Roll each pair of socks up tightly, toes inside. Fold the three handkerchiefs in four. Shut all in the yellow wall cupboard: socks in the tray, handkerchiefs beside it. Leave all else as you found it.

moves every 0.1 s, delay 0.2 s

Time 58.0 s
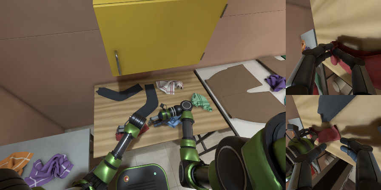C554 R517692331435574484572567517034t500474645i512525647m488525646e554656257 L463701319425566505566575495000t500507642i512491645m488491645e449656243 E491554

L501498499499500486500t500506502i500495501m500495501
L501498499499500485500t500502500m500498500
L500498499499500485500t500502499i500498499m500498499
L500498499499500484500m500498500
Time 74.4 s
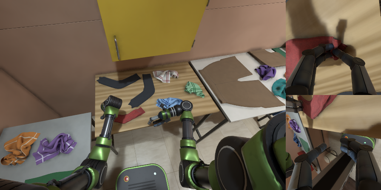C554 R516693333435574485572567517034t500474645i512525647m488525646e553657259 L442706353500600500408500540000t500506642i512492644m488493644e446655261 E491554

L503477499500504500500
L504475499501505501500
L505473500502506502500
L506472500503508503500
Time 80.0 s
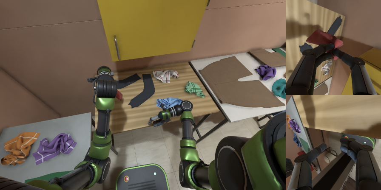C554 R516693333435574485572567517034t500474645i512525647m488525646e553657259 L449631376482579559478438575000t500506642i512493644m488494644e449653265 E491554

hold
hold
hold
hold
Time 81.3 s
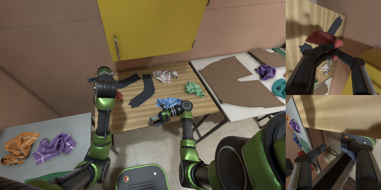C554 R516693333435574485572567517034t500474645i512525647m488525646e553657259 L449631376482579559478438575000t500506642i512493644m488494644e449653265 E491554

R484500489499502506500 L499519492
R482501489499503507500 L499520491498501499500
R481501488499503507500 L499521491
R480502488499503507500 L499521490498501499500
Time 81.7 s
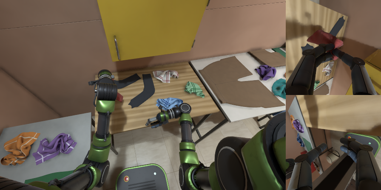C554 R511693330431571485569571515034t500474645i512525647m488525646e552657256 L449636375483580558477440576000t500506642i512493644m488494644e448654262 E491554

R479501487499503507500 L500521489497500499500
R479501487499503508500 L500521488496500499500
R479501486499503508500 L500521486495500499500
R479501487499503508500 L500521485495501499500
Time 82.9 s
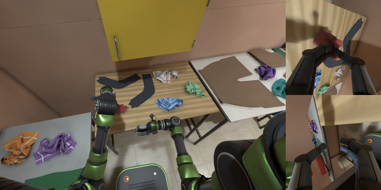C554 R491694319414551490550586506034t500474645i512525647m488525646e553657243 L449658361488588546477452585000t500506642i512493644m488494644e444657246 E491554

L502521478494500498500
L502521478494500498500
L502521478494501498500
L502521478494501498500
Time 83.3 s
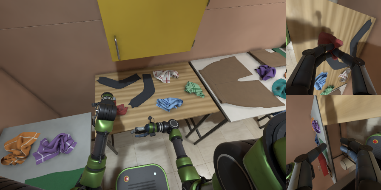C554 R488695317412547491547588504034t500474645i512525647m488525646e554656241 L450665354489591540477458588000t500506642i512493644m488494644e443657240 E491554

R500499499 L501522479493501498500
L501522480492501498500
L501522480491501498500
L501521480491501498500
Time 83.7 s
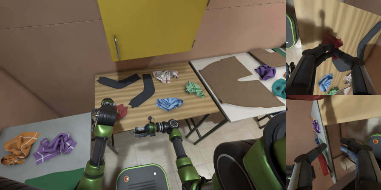C554 R488695317412547491547588504034t500474645i512525647m488525646e554656241 L450673347492594534477465591000t500506642i512493644m488494644e442657234 E491554

L502520480491501498500
L502520480491501498500
L502520481492501498500
L501520481492501498500
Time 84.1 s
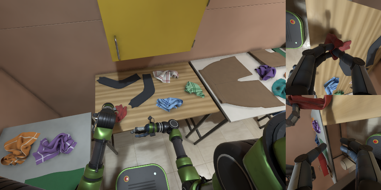C554 R487695317412547491547588504034t500474645i512525647m488525646e554656241 L451680340494597524477475594000t500506642i512493644m488494644e441657230 E491554

L501519482492501498500
L502519482492501498500
L502518482492501498500
L503517483491501498500
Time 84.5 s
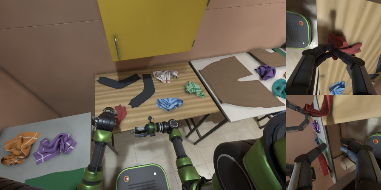C554 R487695317412547491547588504034t500474645i512525647m488525646e554656241 L451687334496599515478485596000t500506641i512493644m488494644e441657227 E491554

L502516483490501498500
L502516484489501498500
L502515485489501497500
L502514486490501497500
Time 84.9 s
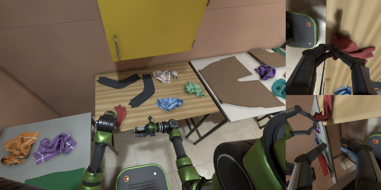C554 R488695317412547491547588504034t500474645i512525647m488525646e554656241 L452693329499600505479495598000t500506641i512493644m488494644e440656226 E491554

L502513487491501498500
L502509490493501499500
Lt500477485
hold
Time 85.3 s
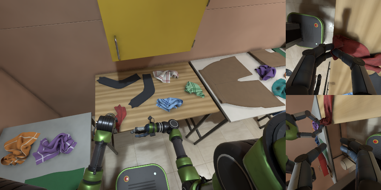C554 R488695317412547491547588504034t500474645i512525647m488525646e554656241 L453697324501600493480507598000t500506641i512493644m488493644e441657227 E491554

hold
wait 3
R507499500 L500493502504500502500
R514499502501500500500 L501488506508500505500
R521499503 L502483509511499508500
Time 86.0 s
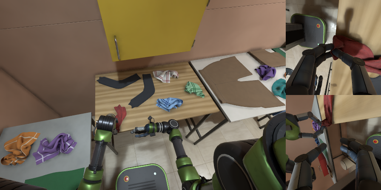C554 R488695317412547491547588504034t500474645i512525647m488525646e554656241 L453698323502600491480510598000t500506641i512493644m488493644e441657227 E491554

R524500504 L503481510512499509500
R527500504 L503479512513499510500
R528500505 L503478513513499510500
R528499505 L503477514513500510500
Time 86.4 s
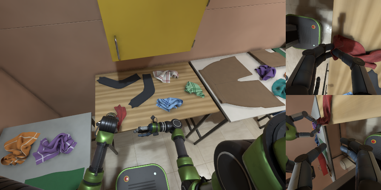C554 R493695318412547492547588505034t500474645i512525647m488525646e552656242 L453694326495600501479498598000t500506641i512493644m488493644e440656226 E491554

R527499505 L503476514513500510500
R525499504 L503475515512501509500
R522500503 L503474517511502509500
R515500502 L503473518510502509500
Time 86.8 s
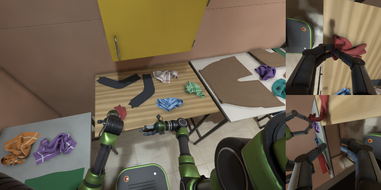C554 R502694320412547492546588505034t500474645i512525647m488525646e551657244 L454687331483597515480482596000t500506641i512493644m488494644e438656227 E491554

L503473519510502509500
L503472519510502509500
R501499499 L503472520510502509500
L503471520510502509500
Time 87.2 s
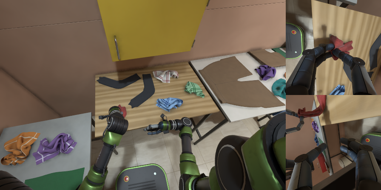C554 R508695321412547492547588505034t500474645i512525647m488525646e550657246 L455678337474593527484468594000t500506641i512493644m488494644e439657230 E491554

L503471521510502509500
L504471521510503509500
L504471521510503509500
L503471521509503509500
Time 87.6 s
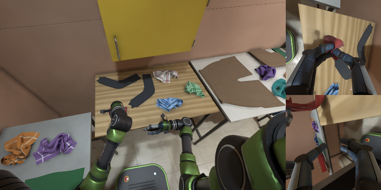C554 R508695321412547492547588505034t500474645i512525647m488525646e550657246 L456668344466586538490457590000t500506641i512493644m488494644e441657235 E491554

L503472521508503508500
L503472522507503507500
L503472522507503506500
L502472521507503506500
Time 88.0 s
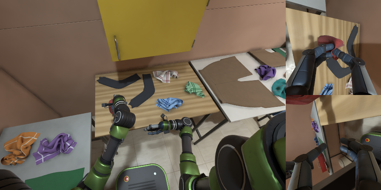C554 R508694321412547492547588505034t500474645i512525647m488525646e550657246 L456659352459578547498447585000t500506641i512493644m488494644e443657239 E491554

L502473521507503506500
L502473520507503506500
L502474520506503506500
L502475520506503505500
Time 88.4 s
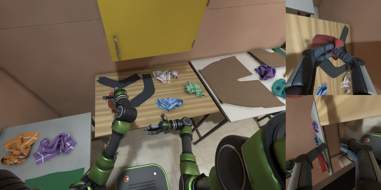C554 R508695321412547492547588505034t500474645i512525647m488525646e550657246 L457650360455571554505441581000t500506641i512493644m488494644e446657245 E491554

L501476520506503505500
L501476520506503505500
L501477519506503505500
L501478518506503504500
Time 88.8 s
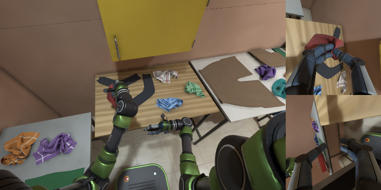C554 R508694321412547492547588505034t500474645i512525647m488525646e550657246 L458641367453564560511436576000t500506641i512493644m488494644e449656251 E491554

L501480517506503502500
L501481517505503501500
L500483515505503501500
L500488511
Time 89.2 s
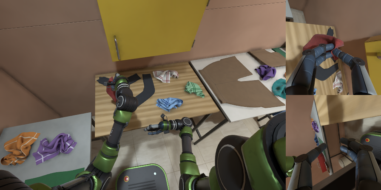C554 R508694321412547492547588505034t500474645i512525647m488525646e550657246 L458634373452558566516432572000t500506641i512493644m488494644e451655255 E491554

hold
hold
hold
hold
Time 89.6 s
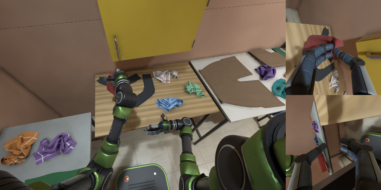C554 R508695321412547492547588505034t500474645i512525647m488525646e550657245 L459630378453555569519430568000t500506641i512493644m488494644e452655258 E491554

hold
hold
hold
hold
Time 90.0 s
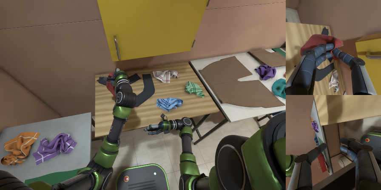C554 R508694321412547492547588505034t500474645i512525647m488525646e550657246 L459630378453555569519429568000t500506641i512493644m488494644e452655258 E491554

hold
hold
hold
hold
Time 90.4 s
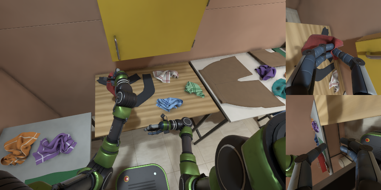C554 R508694321412547492547588505034t500474645i512525647m488525646e550657245 L459630378453555570519429568000t500506641i512493644m488494644e451655258 E491554

hold
hold
hold
hold
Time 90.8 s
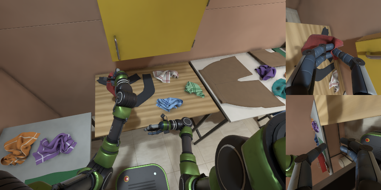C554 R508694321412547492547588505034t500474645i512525647m488525646e550657246 L459630378453555569519429568000t500506641i512493644m488494644e451655258 E491554

hold
hold
hold
hold
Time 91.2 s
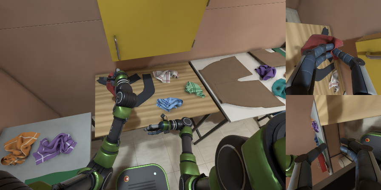C554 R508694321412547492547588505034t500474645i512525647m488525646e550657246 L459630378453555569519429568000t500506641i512493644m488494644e451655258 E491554

hold
hold
hold
hold
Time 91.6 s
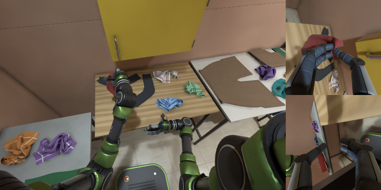C554 R508694321412547492547588505034t500474645i512525647m488525646e550657246 L459630378453555570519429568000t500506641i512493644m488494644e451655258 E491554

hold
hold
hold
hold
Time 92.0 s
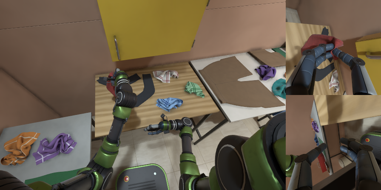C554 R508694321412547492547588505034t500474645i512525647m488525646e550657246 L459630378453555570519429568000t500506641i512493644m488494644e451655258 E491554

L500504497499500500500
L501510495498499500500
L502515493497499500500
L502517492497498500500
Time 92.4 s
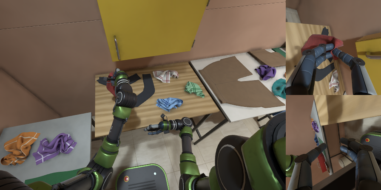C554 R508694321412547492547588505034t500474645i512525647m488525646e550657246 L459630378453555569519429568000t500506641i512493644m488494644e451655258 E491554

L501518491497498499500
L502518491497498499500
L502518490497498499500
L503518489496498499500
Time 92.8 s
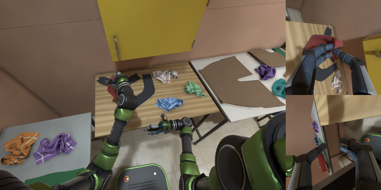C554 R508694321412547492547588505034t500474645i512525647m488525646e550657246 L459636376452557567518432571000t500506641i512493644m488494644e451655256 E491554

L503519487496498499500
L503518486495498499500
L503518485495498499500
L504518484495498499500
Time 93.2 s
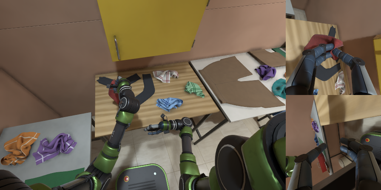C554 R508694321412547492547588505034t500474645i512525647m488525646e550657246 L460642373452561563515435574000t500506641i512493644m488494644e450656254 E491554

L504518482495497499500
L505518481495497498500
L504518481495497498500
L504518481495497498500
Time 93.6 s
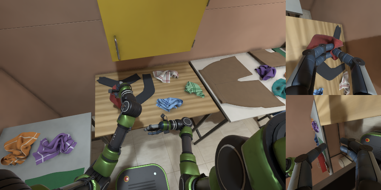C554 R508694321412547492547588505034t500474645i512525647m488525646e550657246 L462648368451564558513439578000t500506641i512493644m488494644e449656251 E491554

L504519481495497499500
L505519481494497498500
L505519481494496498500
L505519481493496497500
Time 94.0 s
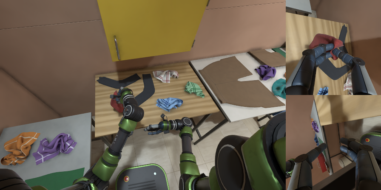C554 R508694321412547492547588505034t500474645i512525647m488525646e550657246 L463655361450569553509443582000t500506641i512493644m488494644e448657248 E491554

L504519481493495497500
L505520481493495496500
L505520481493495496500
L505520481493495496500
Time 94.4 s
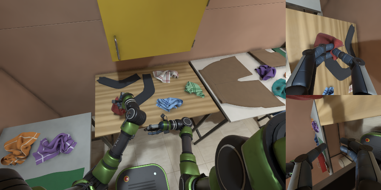C554 R508694321412547492547588505034t500474645i512525647m488525646e550657246 L465661355450574546504449586000t500506641i512493644m488494644e448657246 E491554

L505519481493495496500
L505519481494495496500
L504519481494495495500
L504519482494494493500
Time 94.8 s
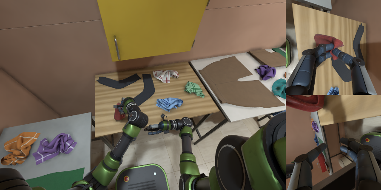C554 R508694321412547492547588505034t500474645i512525647m488525646e550657246 L466668349451579537496456590000t500506641i512493644m488494644e447657245 E491554

L504519482493493492500
L504519482493492490500
L504519482493492490500
L503519482494492489500
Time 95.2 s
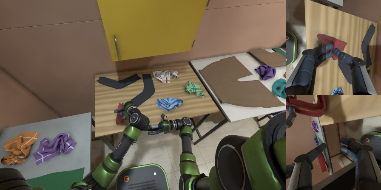C554 R508694321412547492547588505034t500474645i512525647m488525646e550657246 L468675343454584528488463592000t500506641i512493644m488494644e447657244 E491554

L503518483494492489500
L503518483494491489500
L503517484494491490500
L502517484494492490500
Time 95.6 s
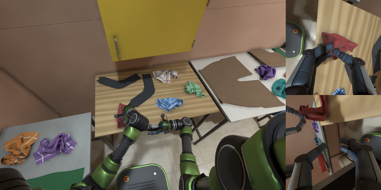C554 R508695321412547492547588505034t500474645i512525647m488525646e550657246 L469682337463591518475472593000t500506641i512493644m488494644e446657243 E491554

L502517484495493489500
L502516484495493488500
L502516484495493487500
L502515485495492486500
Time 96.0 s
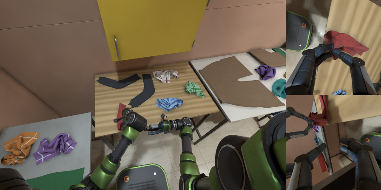C554 R508695321412547492547588505034t500474645i512525647m488525646e550657246 L471688332473596508464482591000t500505641i512493644m488493644e445657242 E491554

L502514485495493486500
L502514486495493486500
L501513486495494487500
L501512488496494488500
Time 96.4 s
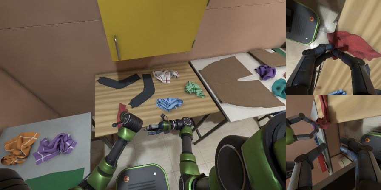C554 R508694321412547492547588505034t500474645i512525647m488525646e550657246 L472693327487599501454493589000t500505641i512493644m488493644e443657239 E491554

L501508491497496492500
hold
hold
L500500499
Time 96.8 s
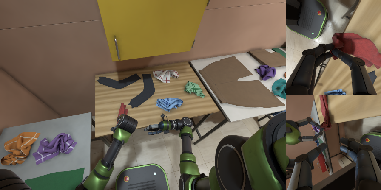C554 R508694321412547492547588505034t500474645i512525647m488525646e550657246 L472697323501600496448504586000t500505641i512493644m488493644e441657236 E491554

hold
hold
L499500499497500498500
L499500500494500496500
L499500500492500494500
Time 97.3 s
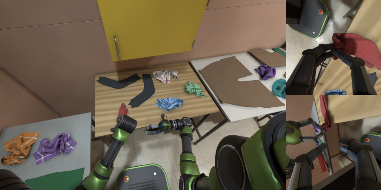C554 R508694321412547492547588505034t500474645i512525647m488525646e550657246 L473698323502600495448505585000t500505641i512493644m488493644e441657235 E491554

L499499501491500494500
L499499501490501494500
L499499501489501493500
L499500501488501493500
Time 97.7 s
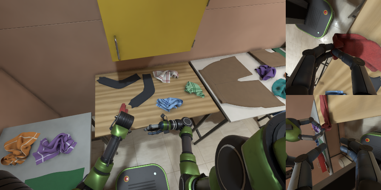C554 R508695321412547492547588505034t500474645i512525647m488525646e550657246 L473698323508599486449516584000t500505641i512493644m488493644e442657238 E491554

L498500501487501492500
L498500502487501492500
L498500502487501492500
L498500502487501492500
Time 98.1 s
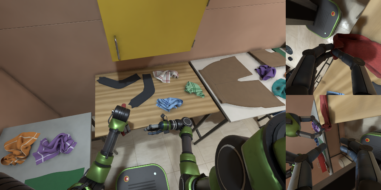C554 R508694321412547492547588505034t500474645i512525647m488525646e550657246 L472698323516595472452532582000t500505641i512493644m488493644e444657243 E491554

L498500502487500492500
L498501501487501492500
L498501502487501492500
L498501502486501492500
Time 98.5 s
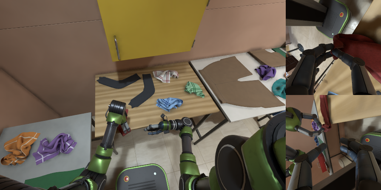C554 R508694321412547492547588505034t500474645i512525647m488525646e550657246 L472698324524588458456548576000t500505641i512493644m488493644e446657250 E491554

L499501502486501492500
L499501502486501492500
L499502502487501492500
L498502502487501492500
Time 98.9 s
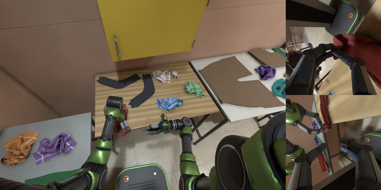C554 R508694321412547492547588505034t500474645i512525647m488525646e550657246 L472698324531577445462564567000t500505641i512493644m488493644e446655258 E491554

L498502503487501493500
L497502503488501493500
L498503504488501493500
L497503503489501493500
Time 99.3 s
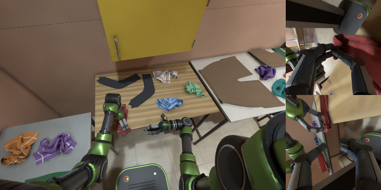C554 R508694321412547492547588505034t500474645i512525647m488525646e550657245 L471699325537565433469576557000t500505641i512493644m488493644e446653265 E491554

L497505504489501494500
L496509506491501495500
L495514508493501496500
L496512506
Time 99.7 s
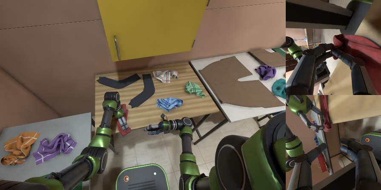C554 R508694320412547492547588505034t500474645i512525647m488525646e550657245 L471700326540552425476585546000t500505641i512493644m488493644e446651273 E491554

L498507503498500499500
Lt500478486i500521489m500520489
hold
Lm500521489
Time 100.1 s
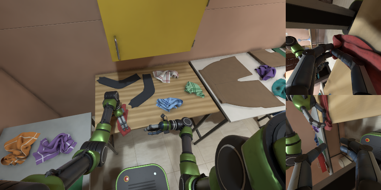C554 R508695321412547492547588505034t500474645i512525647m488525646e550657246 L470703328541548422478588543000t500504641i512492645m488493645e445648279 E491554

Li500522488
L499502499501500500500t500478485
L499501500504500502500i500523488
L498500501507500504500
